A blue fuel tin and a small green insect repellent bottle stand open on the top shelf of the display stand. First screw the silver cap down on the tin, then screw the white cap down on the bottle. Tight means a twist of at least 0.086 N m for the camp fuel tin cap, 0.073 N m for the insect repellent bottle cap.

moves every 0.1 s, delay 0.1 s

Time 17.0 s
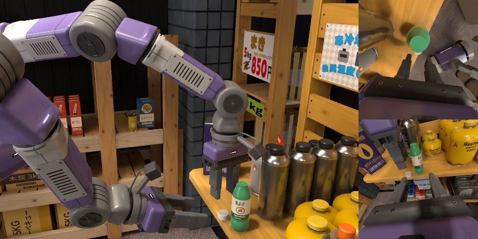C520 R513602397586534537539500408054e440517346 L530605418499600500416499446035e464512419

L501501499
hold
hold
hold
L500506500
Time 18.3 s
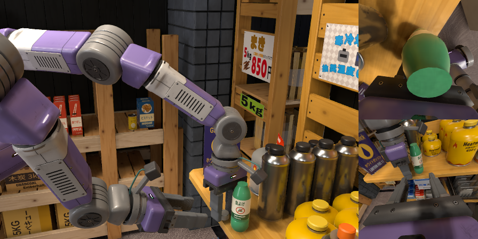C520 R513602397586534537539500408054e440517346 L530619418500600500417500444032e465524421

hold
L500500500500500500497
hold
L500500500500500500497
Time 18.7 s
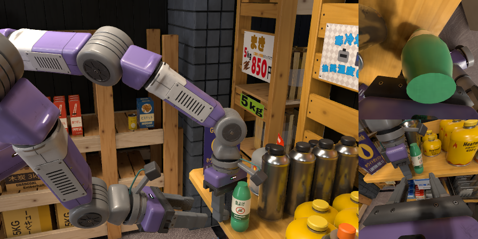C520 R513602397586534537539500408054e440517346 L530620418500600500417500444026e465524421

hold
hold
L500494500
L500486500
L500473500
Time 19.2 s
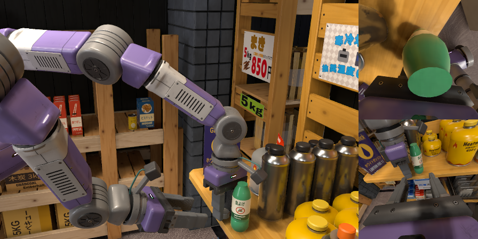C520 R513602397586534537539500408054e440517346 L530617418500600500417500444026e465521420

R501500500 L500462500500499500500
R505500502 L500454500500498500500
R511502505 L500451500500496501500
R522503510500499500500 L503454496500494501500
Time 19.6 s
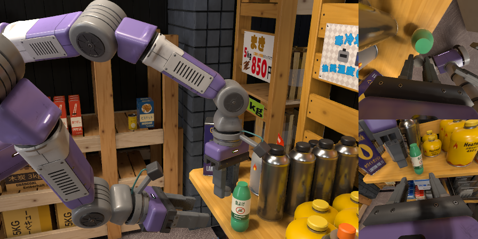C520 R516603398586534537539500408054e440518347 L530598418500600500419500441026e462507419

R530504513 L507461492500492500500
R531505514 L513473485500492500500
R528504512 L516484481500493500500
R519503508 L514495483500495501500
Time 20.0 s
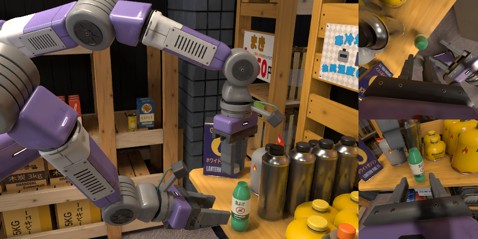C520 R529604404586534538540500408054e442525354 L535585412500600500427500432026e463508420

R510501504 L511499486500497500500
L506501492500498500500
R500500500 L502500497
R499501500499500500500
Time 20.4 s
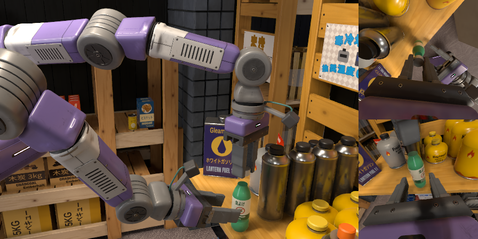C520 R531605405586534538540500408054e443526355 L538585408500600500429500430026e465516423

R500500500
hold
hold
R504502502 L500501499
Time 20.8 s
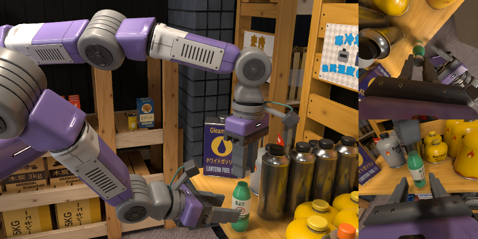C520 R531605405586535538540500408054e443526355 L538585408500600500429500430026e465516423

R508504504500500500497
R514506507 L500503500
R518507508 L500504501
R518507508 L500504501
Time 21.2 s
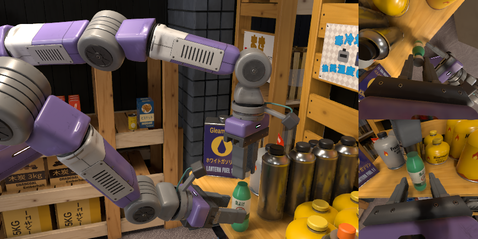C520 R537607408586535538540500408054e443532359 L538586408500600500429500430026e465516423

R515506506 L500504500
R510504504501500499497 L500504500
R505502503 L500503500
R502501501500501500497
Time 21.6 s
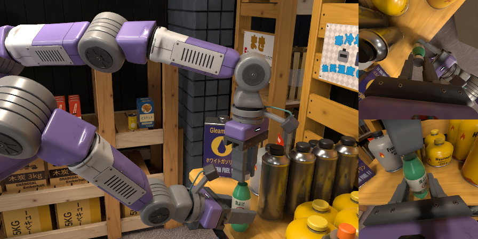C520 R542609409586534538540500408048e443538363 L538587408500600500429500430026e466517423

L500501500
R500500500500500500497
hold
hold
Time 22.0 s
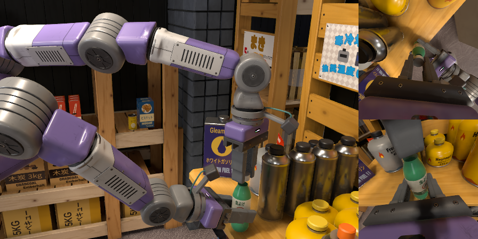C520 R542609410586534537540500408043e443538363 L538588408500600500429500430026e466517423

R500500500500500500497
hold
L500501500
L500503500
L500505500
L500506500
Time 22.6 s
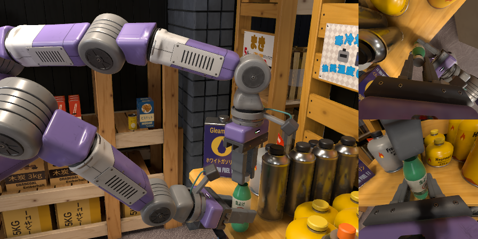C520 R542609410586534537540500408042e443538363 L538589408500600500429500430026e466518423

L500505500
L500504500
hold
hold
hold
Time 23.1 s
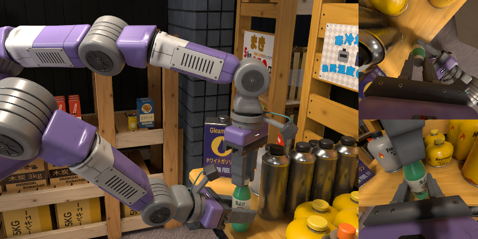C520 R542609410586534537540500408042e443538363 L538590408500600500429500430026e466519423

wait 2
L500502501500508500500
L500502501500519500500
L500502501500532500500
L500502500500544500500
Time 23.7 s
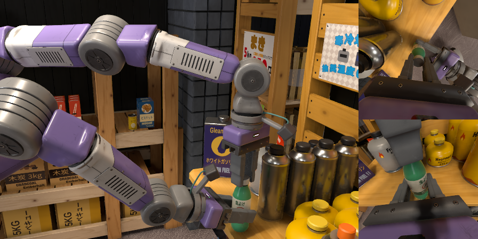C520 R542609410586534537540500408042e443538363 L538590408500600500412500452026e466518423

L500502500500550500500
L500502500500553500500
L500502500500554500500
L500502500500554500500
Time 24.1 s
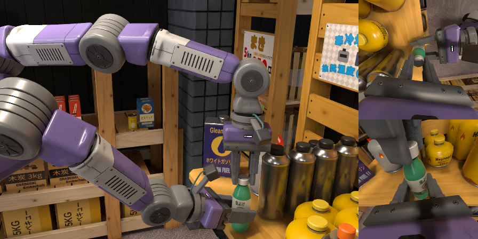C520 R542609410586534537540500408042e443538363 L538590408500600500404501527026e466517424

L500502500500553501500
L500502500500553501500e500507501
L500503500500554500500
L499503500500554500500
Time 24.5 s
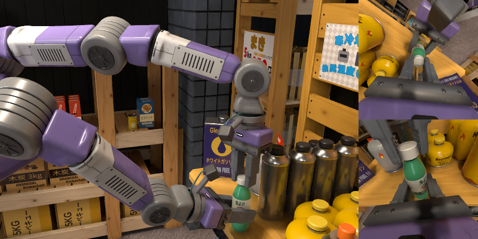C520 R542609410586534537540500408042e443538363 L538590408500600500453500588026e466519424

L499503500500554500500
L499503500501554500500
L499503500501553501500
L500503501500553501500
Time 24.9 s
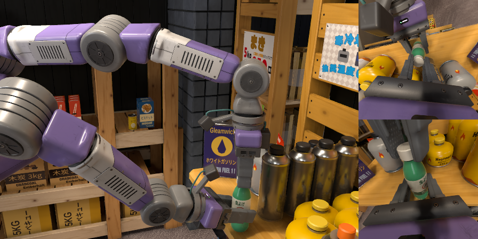C520 R542609410586534537540500408042e443538363 L538590408500600500530500595026e467518426

L500503501500554501500
L499503501501554500500
L499503501501554500500
L499503501500554500500
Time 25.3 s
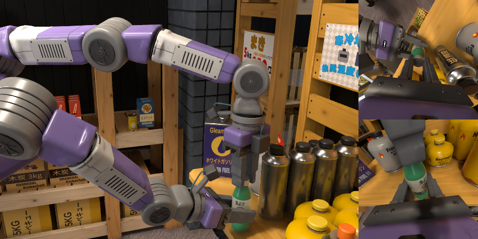C520 R542609410586534537540500408042e443538363 L538590407500600500590500544026e467518427

L500503501500553500500
L499503501501553500500
L500503501501552500500
L500503501501550500500
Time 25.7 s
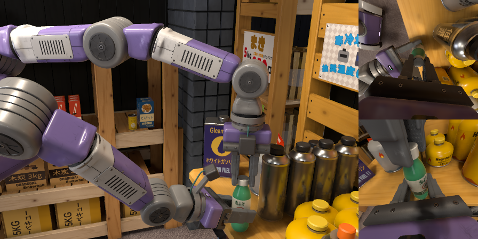C520 R542609410586534537540500408042e443538363 L538591407500600500594500467026e467517428

L500503502500543500500
L500503501500535500500
L500503501501529500500
L500503501501523500500
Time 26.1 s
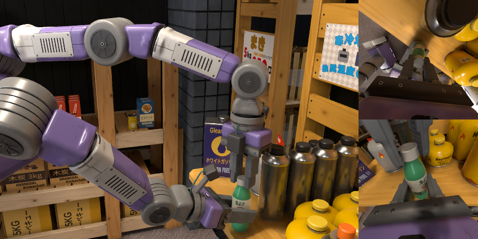C520 R542609410587534537539500408042e443538363 L538591408500600500563500423026e468517429

L500503501500516500500
L500502501500510501500
L499502500500506501500
hold
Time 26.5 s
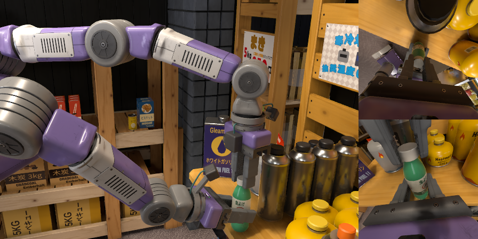C520 R542609410587534537539500408042e443538363 L538591408500600500550500413025e468518429

hold
L499502500500505500497
L499503500500509500500
L499503500500509500500
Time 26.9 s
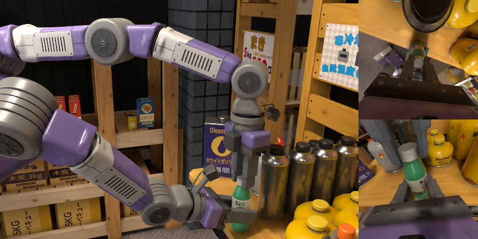C520 R542609410587534537539500408042e443538363 L538591408501600500544499410025e468517429

L500503500500507501500
R500500500
hold
L499502501
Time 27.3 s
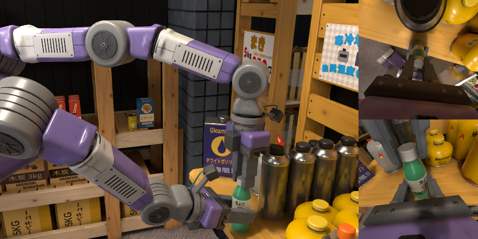C520 R542609410587534536539500408042e443538363 L538591408500600500540500408024e468518430

hold
hold
hold
R500500500500498500518 L499502500501502500513
L499501500
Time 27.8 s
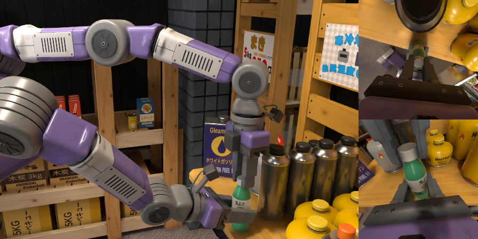C520 R542609410587534537539500408042e443538363 L538591408500600500539500408024e468517430

hold
hold
hold
hold
